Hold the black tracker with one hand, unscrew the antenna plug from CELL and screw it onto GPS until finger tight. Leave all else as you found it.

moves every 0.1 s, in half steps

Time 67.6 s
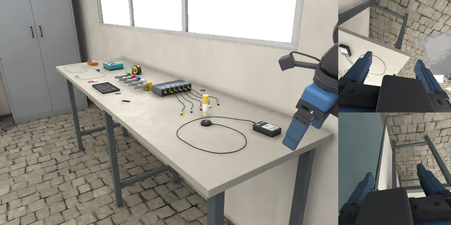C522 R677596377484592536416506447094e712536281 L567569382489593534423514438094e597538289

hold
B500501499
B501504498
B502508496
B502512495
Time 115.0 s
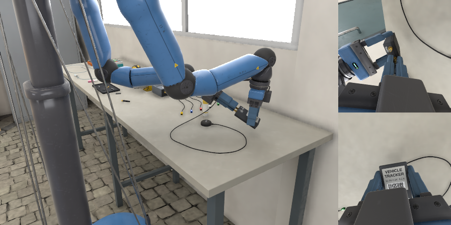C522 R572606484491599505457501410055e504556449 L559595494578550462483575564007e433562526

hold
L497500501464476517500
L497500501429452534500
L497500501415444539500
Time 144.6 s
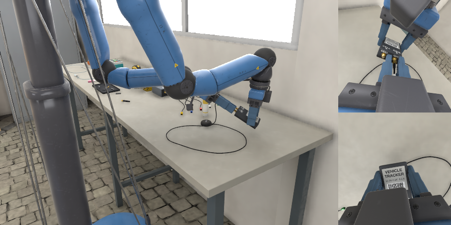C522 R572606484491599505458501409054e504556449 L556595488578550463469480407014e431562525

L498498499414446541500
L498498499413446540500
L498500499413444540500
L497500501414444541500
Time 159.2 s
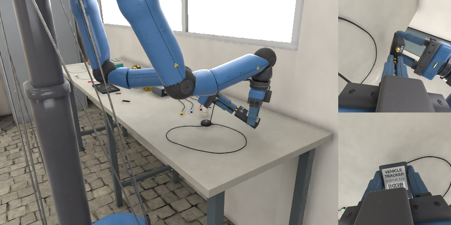C522 R572606484491599505457501409054e504556449 L556595488578550464545414477007e432562525

L498498499582554461500
L498498499582554461500
L498498499585554461500
L498498499585554461500
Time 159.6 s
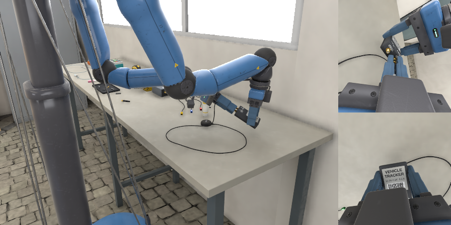C522 R572606484491599505457501410054e504556449 L556595488578550463500441419007e432562525

L498498499582554461500
L498498499582554461500
L498498499583554460500
L498498499585554461500
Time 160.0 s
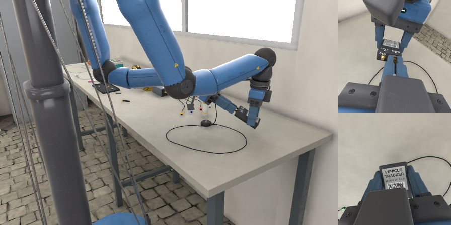C522 R572605484491599505457501410054e504556449 L556595488578550463454505411007e432562525

L498498499585552461500
L498498499583554460500
L498498499582554461500
L498498499583554460500
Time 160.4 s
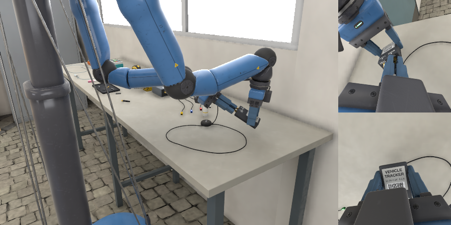C522 R572605484491599505457501410054e504556449 L556595488578550463438566458007e432562525

L498498499583554460500
L498498499585552461500
L498498499585552461500
L498498499582554461500
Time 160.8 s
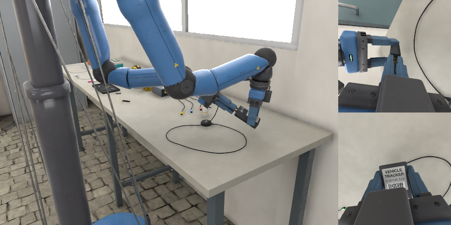C522 R572605484491599506457501410054e504556449 L556595488578550463459586531007e432562525

L498498499582554461500
L498498499578550464500
L498498499550532476500
hold
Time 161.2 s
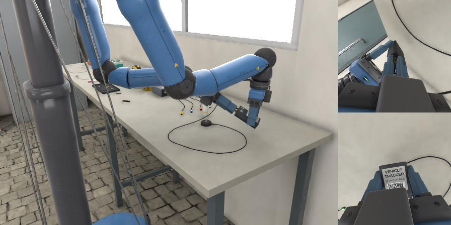C522 R572606484491599506457501409054e504556448 L556595488578551463497562579008e432562525

hold
hold
L498500499500500500510
L498498499501500498506
hold
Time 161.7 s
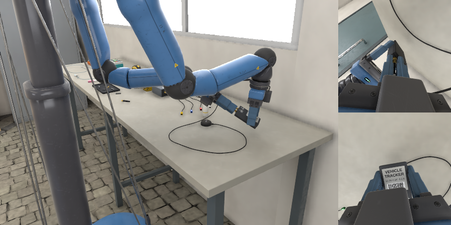C522 R572606484491599505457501409054e504556449 L557595488578550463498561579017e432562525

hold
hold
L497500501
hold
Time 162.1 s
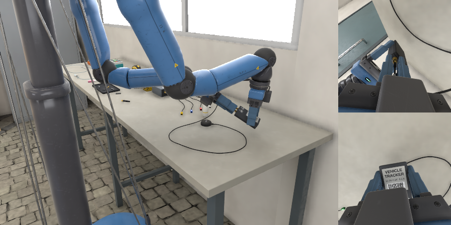C522 R572606484491599505457501410054e504556449 L556595488578550463498561579014e432562525

hold
L496498499486492507500
L493496500458474520500
L492496502435458531500
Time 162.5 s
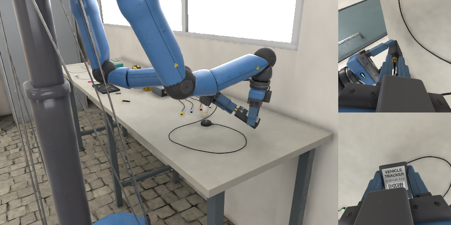C522 R572606484491599505457501410054e504556449 L556595488578550463487571569014e431562525

L492494502422450536500
L492494502415446539500
L491494503413444540500
L491494503414444541531
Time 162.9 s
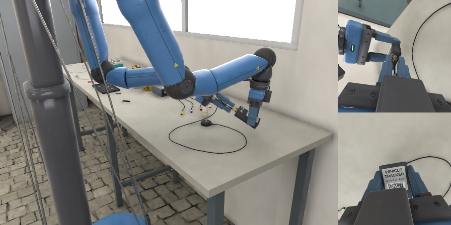C522 R572606484491599505457501409054e504556449 L554594489578550463444583494014e430563526

L491494503414446541500
L491492503413444540500
L488490504413444540500
L478476507425452536500
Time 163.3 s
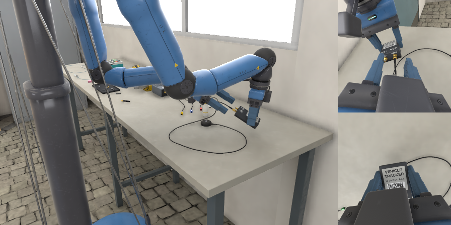C522 R572606484491599505458501409054e504556449 L552592490578550463440544433045e427563526

L467460514445464528500
R500498500498502499500 L460448519460474519500
R504498501496506495500 L456444526467480514500
R514500500492512490500 L454448539476484510500
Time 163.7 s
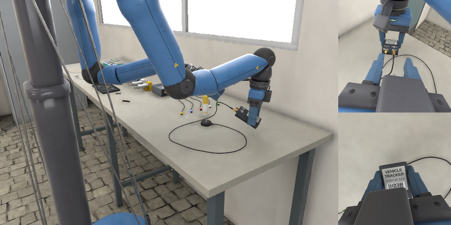C522 R573606484494600503455500411054e504556449 L543580495578550463455505411045e420563528

R523502501488518485500 L454460561487490505500
R530502501485522483500 L457470570493496503500
R533502501484526482500 L461476568
R535502502483526479500 L473484550
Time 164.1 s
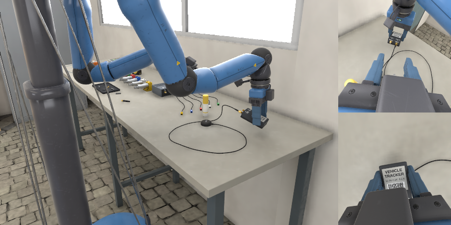C522 R580607484506599492439497421054e505555452 L534574509578550463458500409045e411563528

R533502501483526479500 L488494521
R533502501483526479500
R533504501483526479500
R530508501485524480500
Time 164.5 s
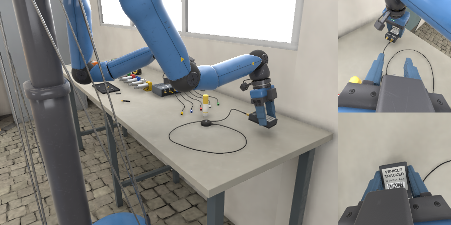C522 R588608485519595476424498435054e508553456 L534574511578550463457500410045e410563528

R526518501485522483500
R519526501490516486500
R507530500496508492500
R500528500 L498498499
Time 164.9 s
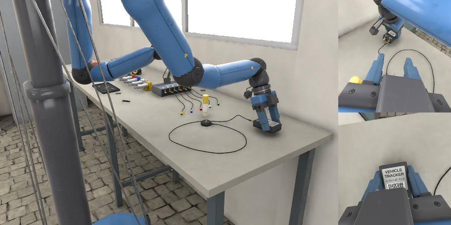C522 R592614485523592467418501443054e511550460 L534574511578550463457500410045e410563528

R498522499
R498514499
R498508499
R497504501
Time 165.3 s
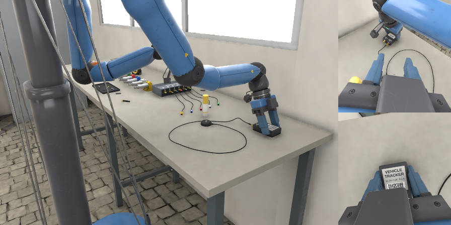C522 R592618485524592468418501443054e512550460 L534574511578550463457500410045e410563528

hold
hold
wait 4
L497500501
hold
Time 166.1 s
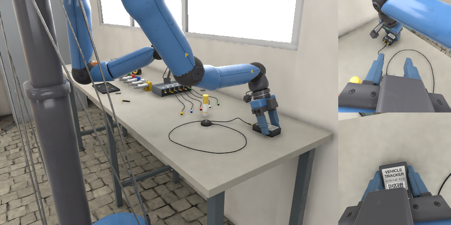C522 R592618485524592468418501442054e512550461 L534574511578550463457500410045e410563528

hold
hold
R498500499500500500516
hold
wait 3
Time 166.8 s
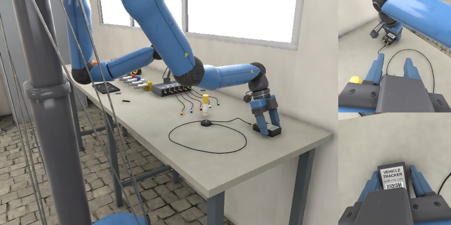C522 R591618485523592468418500442070e512550461 L534574511578550463457500410045e410563528

hold
hold
hold
R498492499
R497480501
